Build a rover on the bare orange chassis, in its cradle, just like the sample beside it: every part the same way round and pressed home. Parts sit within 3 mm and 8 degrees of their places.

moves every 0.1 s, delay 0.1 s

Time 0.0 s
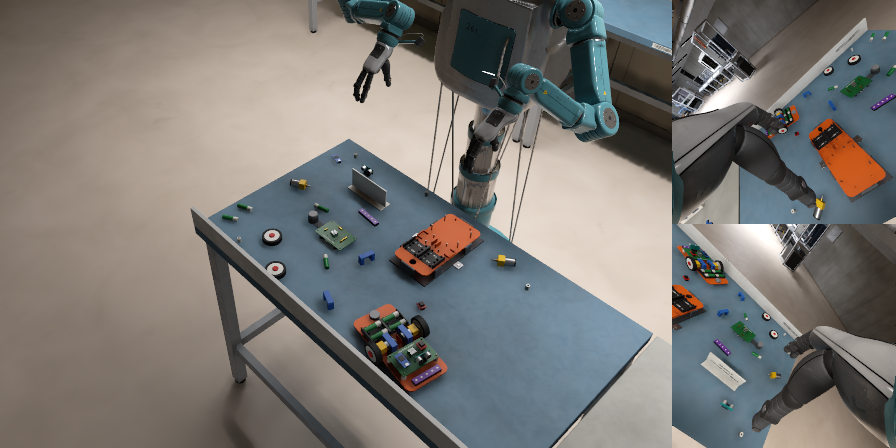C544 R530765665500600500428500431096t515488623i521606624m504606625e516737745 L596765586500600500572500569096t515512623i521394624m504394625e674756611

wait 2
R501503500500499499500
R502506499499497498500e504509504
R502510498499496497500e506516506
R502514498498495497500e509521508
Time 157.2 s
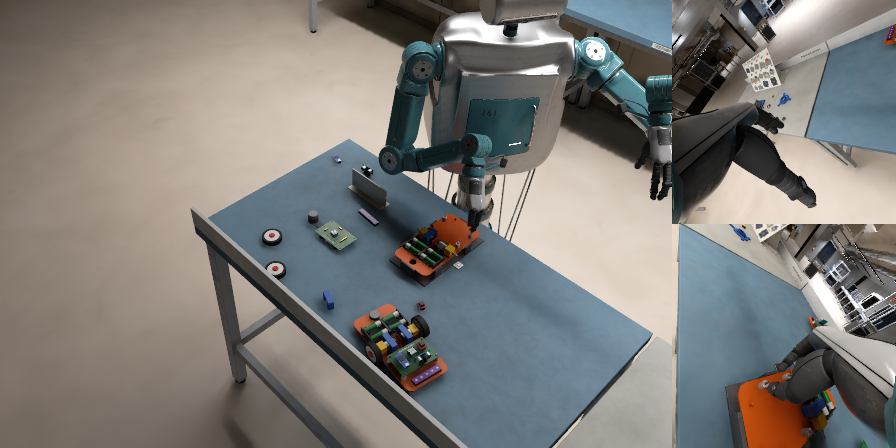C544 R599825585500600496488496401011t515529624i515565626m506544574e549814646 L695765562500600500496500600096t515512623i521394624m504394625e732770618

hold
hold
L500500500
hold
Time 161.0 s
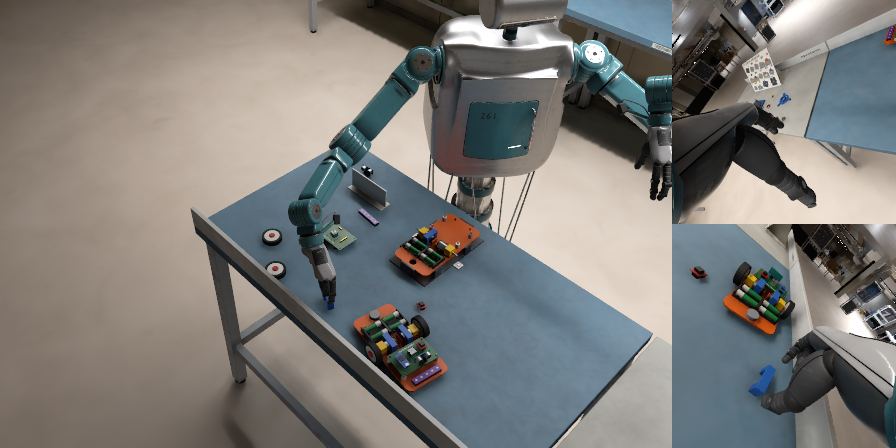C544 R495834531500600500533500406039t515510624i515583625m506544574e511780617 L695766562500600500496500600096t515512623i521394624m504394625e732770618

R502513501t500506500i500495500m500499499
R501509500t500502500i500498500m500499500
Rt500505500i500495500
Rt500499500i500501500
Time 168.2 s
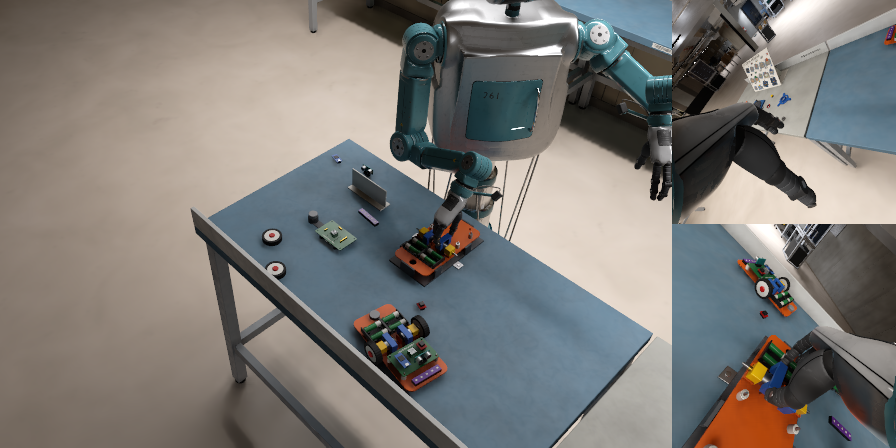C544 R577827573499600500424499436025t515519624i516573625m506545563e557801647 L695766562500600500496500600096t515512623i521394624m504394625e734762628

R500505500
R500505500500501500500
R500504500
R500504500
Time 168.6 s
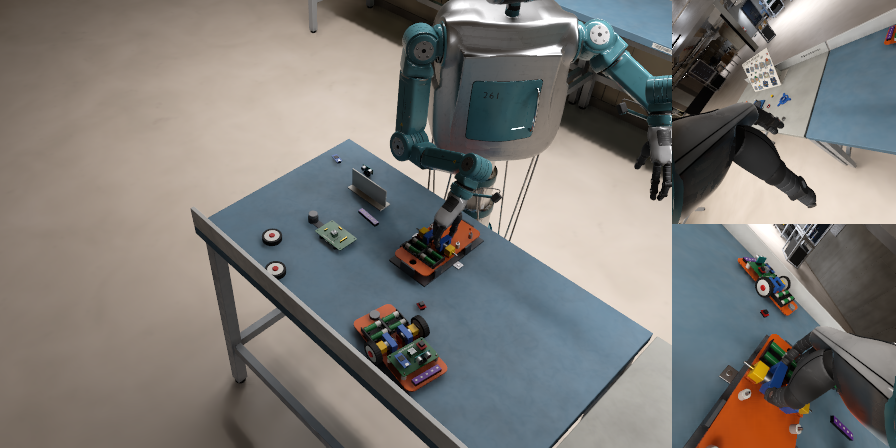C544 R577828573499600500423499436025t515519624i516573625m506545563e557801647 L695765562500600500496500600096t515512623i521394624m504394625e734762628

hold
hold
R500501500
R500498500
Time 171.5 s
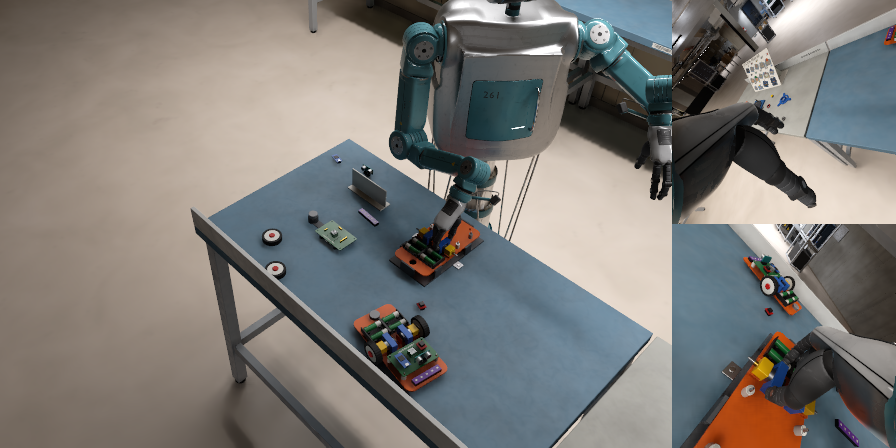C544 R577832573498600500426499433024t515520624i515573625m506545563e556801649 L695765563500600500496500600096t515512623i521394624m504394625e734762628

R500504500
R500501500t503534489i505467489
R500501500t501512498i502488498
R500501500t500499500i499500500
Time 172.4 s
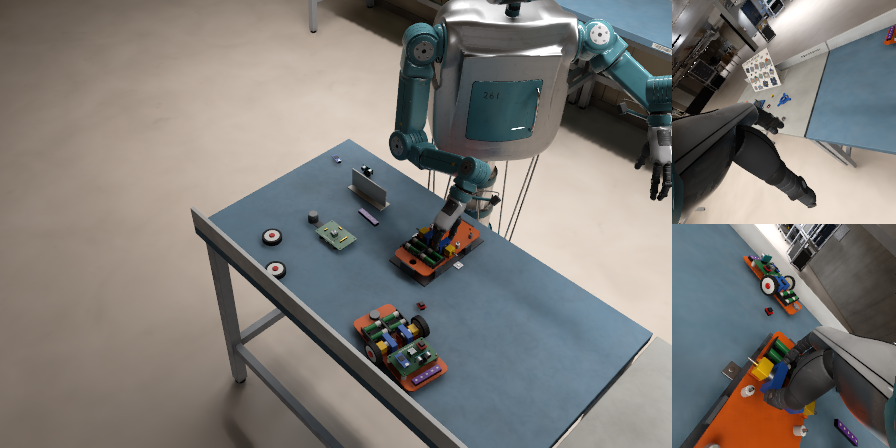C544 R577832573498600501426499433029t515517624i515576626m506545563e556801649 L695765562500600500496500600096t515512623i521394624m504394625e734762628

Rt500496500i500505500
Rt500499500i500506500m500500506
Rt500501500i500506500m500500506
R499497499i500506500
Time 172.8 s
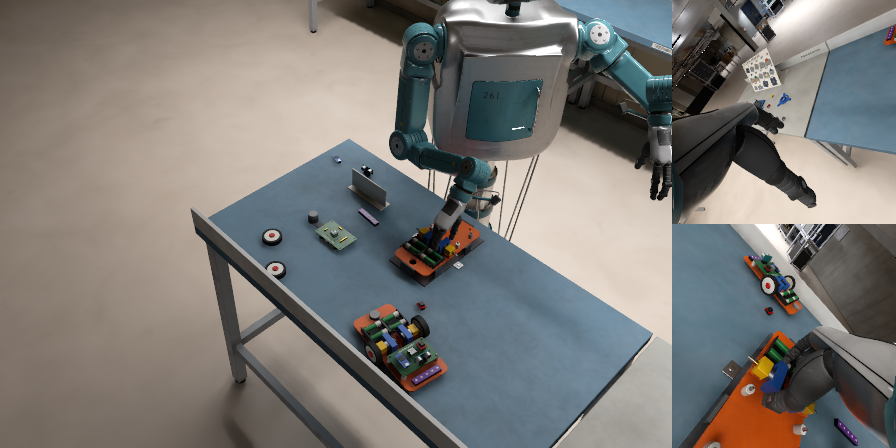C544 R577832574498600501426499433034t515512624i515578625m506544569e556801649 L695765562500600500496500600096t515512623i521394624m504394625e734762628

R499494499i500507500m500500504
R500493500i500504500
R500494500i500498500
R500496500i500496500
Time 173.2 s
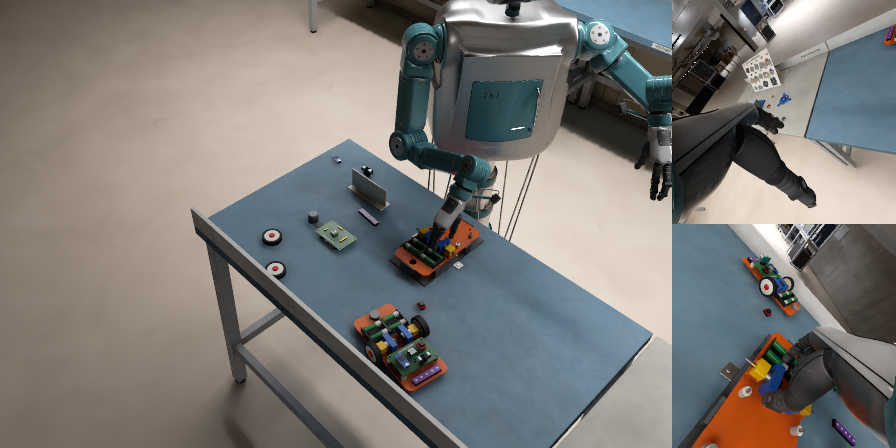C544 R577830573498600501426499433037t515513624i515585625m506544574e556801648 L695766562500600500496500600096t515512623i521394624m504394625e734762628

Ri500496500
hold
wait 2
Rt500498501i501504501m500500504
Rt500490501i503512501m499503521
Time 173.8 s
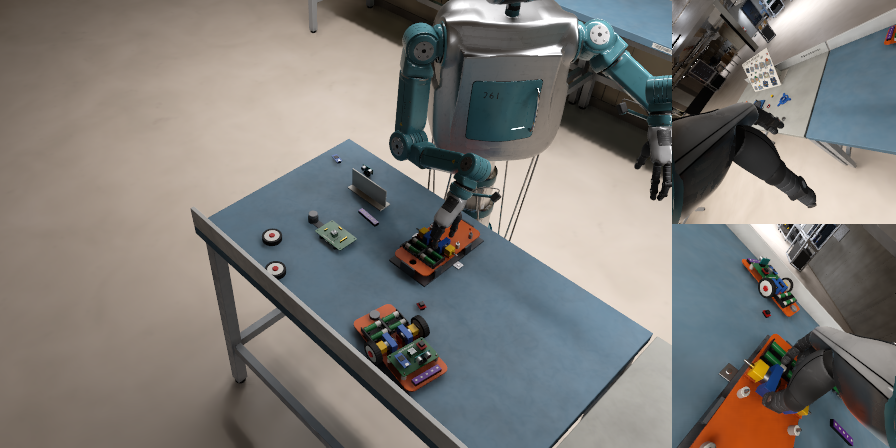C544 R577829573498600501426499433034t515513624i515580625m506544574e556801648 L695765562500600500496500600096t515512623i521394624m504394625e734762628

Rt500481500i505517500m498524542
Rt500479498i506520498m500548544
Rt500484497i506514498m501558529
Rm502542510
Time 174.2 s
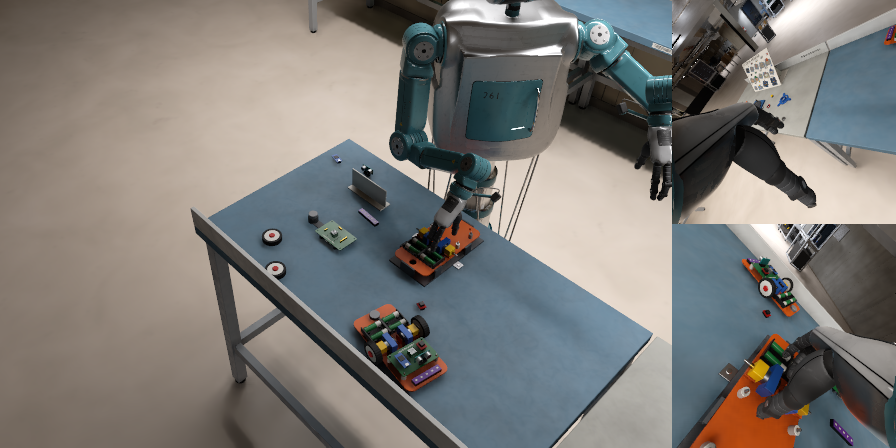C544 R577829573498600501426499433070t515496625i520598626m504563615e556801648 L695765562500600500496500600096t515512623i521394624m504394625e734762628

Rm501521501
hold
hold
hold
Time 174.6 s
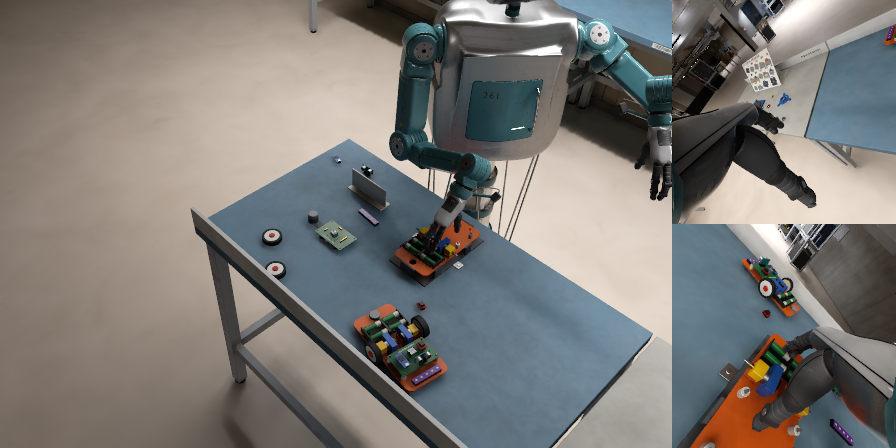C544 R577829573498600501426499433096t515488623i524605624m506606625e556801648 L695765562500600500496500600096t515512623i521394624m504394625e734762628

R497494499t500504501i500499500m500499500e495499496
R492488499500499500500t500511502i500493501m500493500
R480487497500497501500i500488501m500488500
R466489496501496501500t500508501i500493500m500489500
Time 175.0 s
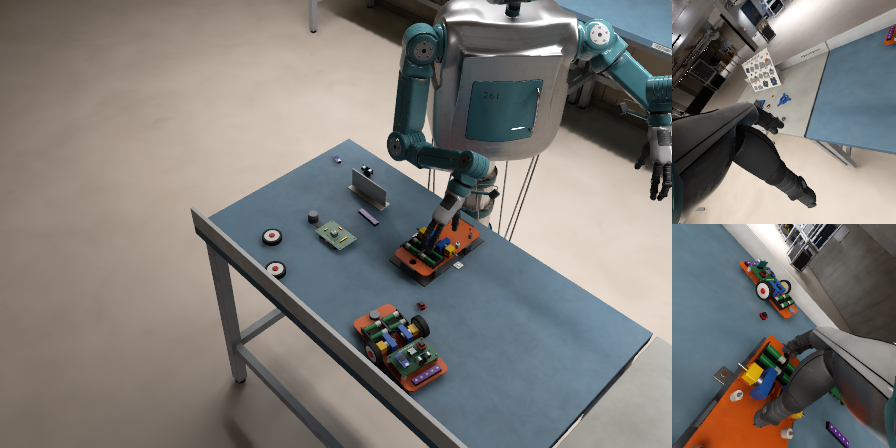C544 R574825573498600501427499432092t515494624i524601625m506602625e554801647 L695766562500600500496500600096t515512623i521394624m504394625e734762628

R455493494502495501500t500505500i500496500m500495500
R449497493502494501500t500504500i500499500
R447500493501493502500t501515501i500492501m500494500e460490508
R447502493501492502500t500503500i500498500m500498500e459488509
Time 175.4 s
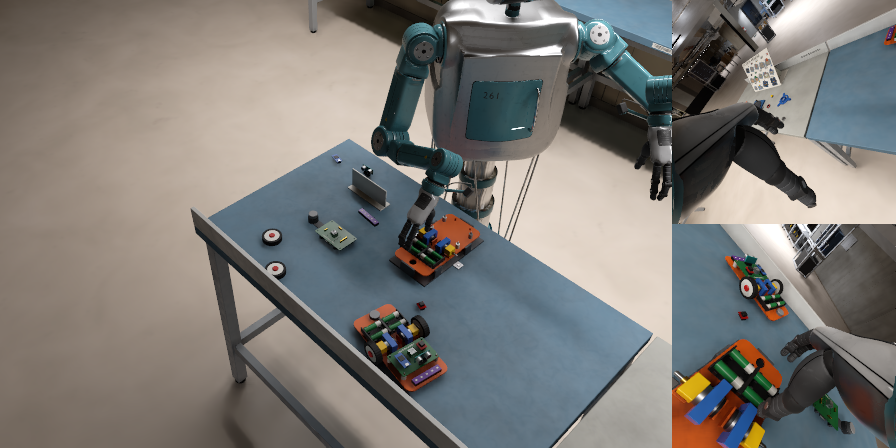C544 R555823571496600503432500426078t515501624i524594625m506594625e542799648 L695765562500600500496500600096t515512623i521394624m504394625e734762628

R447504493502491502500t500497500m500499500e462486510
R447504493502490502500m500502500e464485510
R447504493501490503500e465483510
R447504493501489503500
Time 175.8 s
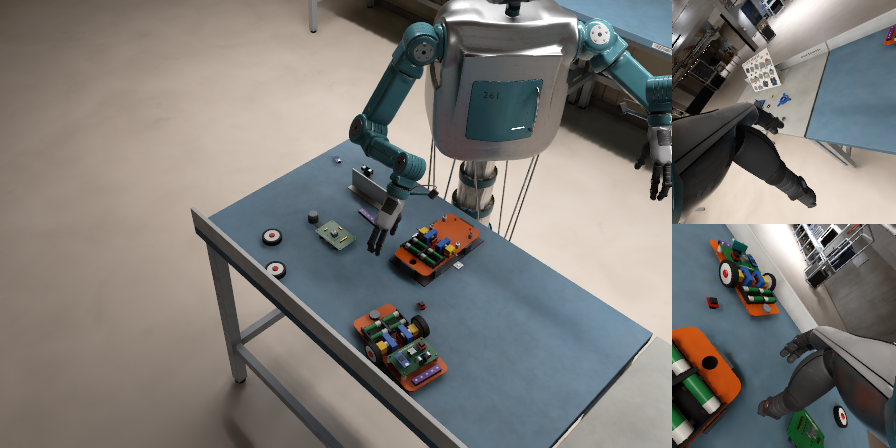C544 R532825568492600505443500418076t515502625i524592625m506592625e526793652 L695766562500600500496500600096t515512623i521394624m504394625e734762628

R447504493502488503500
R447504494502487504500
R448503493501486504500
R448504493501485504500
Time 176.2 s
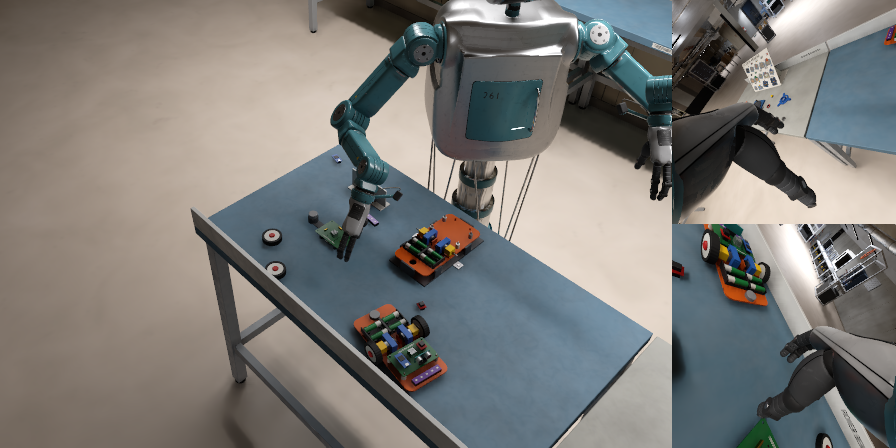C544 R509826565486599506460500408077t515501625i524592625m506593625e512785656 L695765562500600500496500600096t515512623i521394624m504394625e734762628

R447504493501484505500
R447504494501484505500
R449504494501483505500
R450504494500482506500
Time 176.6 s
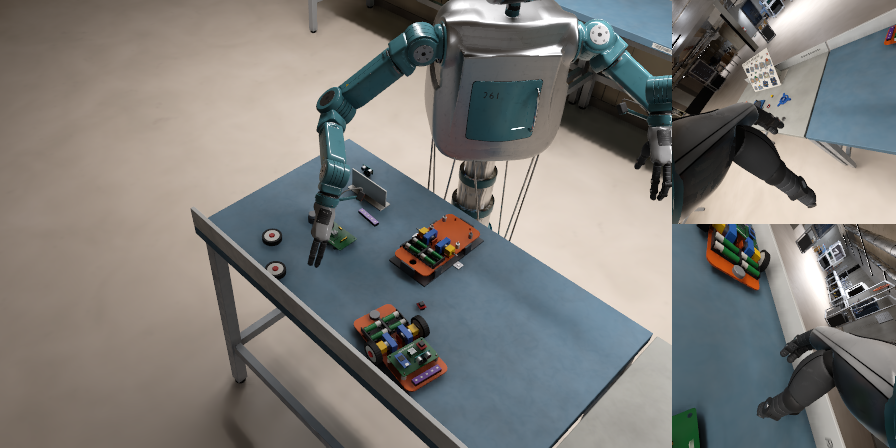C544 R486828562478598504483500402077t515501625i524592625m506593625e502774656 L695765562500600500496500600096t515512623i521394624m504394625e734762628

R452504494500482506500
R454504495500483505500
R459505496499485505500
R466507497499487505500
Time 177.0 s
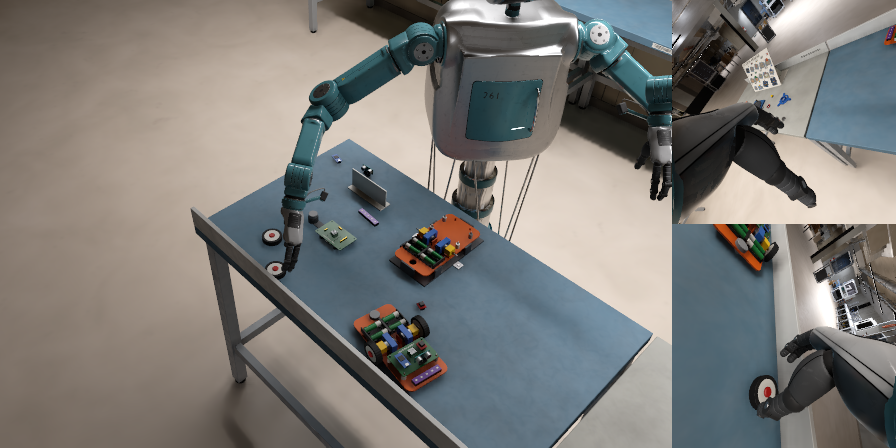C544 R465830559471596498508500400077t515501625i524592625m506593625e497765651 L695765562500600500496500600096t515512623i521394624m504394625e734762628

R478509498500490504500
R489508498500493502500
R496505500500496501500
R499502500
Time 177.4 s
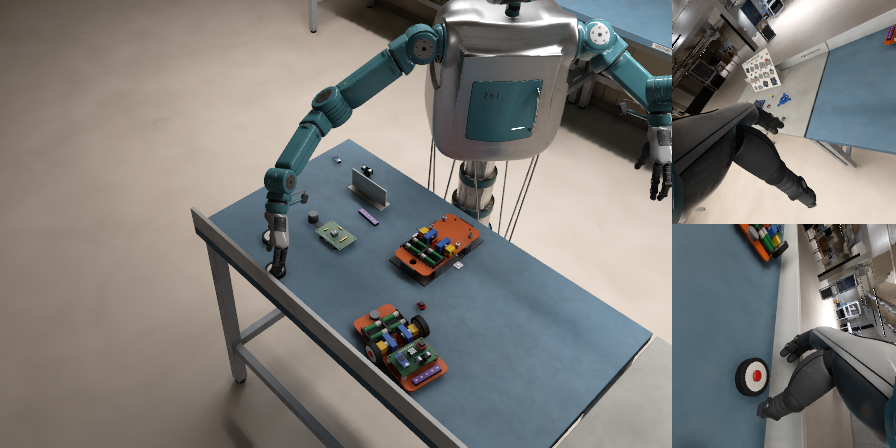C544 R457833558467594493521500402077t515501625i524592625m507592625e499766644 L695766562500600500496500600096t515512623i521394624m504394625e734762628

R499501500500500501500
hold
Rm500501500
R500501500
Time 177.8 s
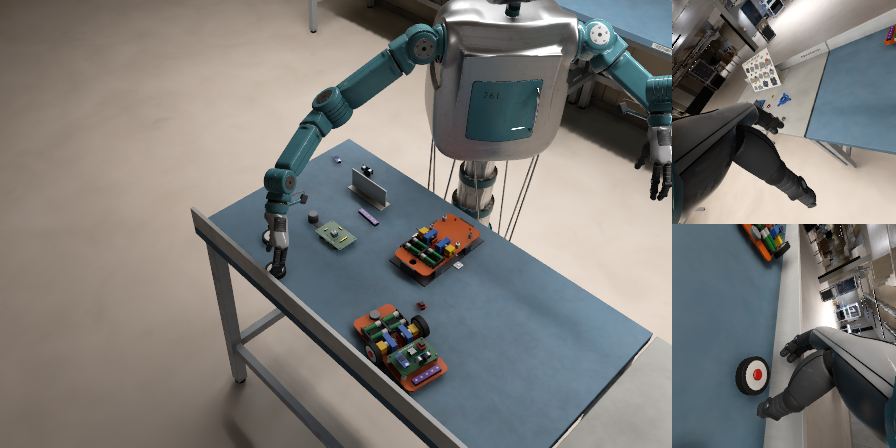C544 R457833558467594492522500402077t515501625i524592625m507592625e499766644 L695765562500600500496500600096t515512623i521394624m504394625e734762628

R503508501
R506516503
R506520503
R504519502t500501500i500498500m500498500
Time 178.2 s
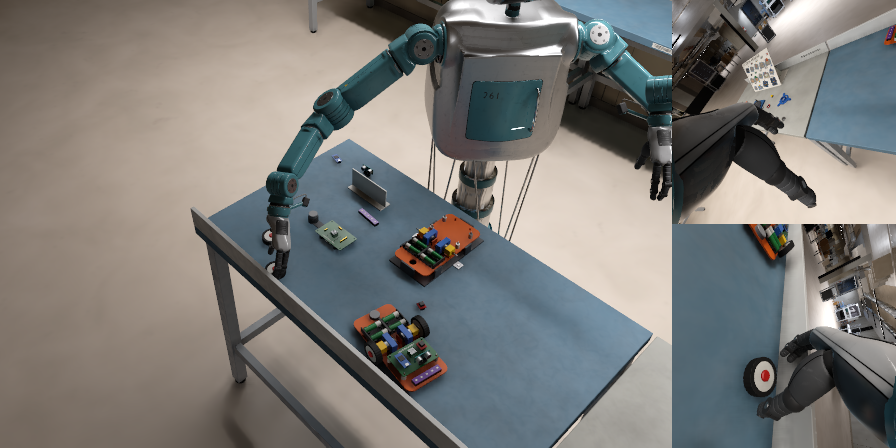C544 R458838559466594492522500402077t515501625i524592625m507593625e500768644 L695766562500600500496500600096t515512623i521394624m504394625e734762628

R502514501t500502500
R501509500t501515501i500492501m500492500
Rt500502500i500499500m500499500
Rt500509500i500494500m500494499
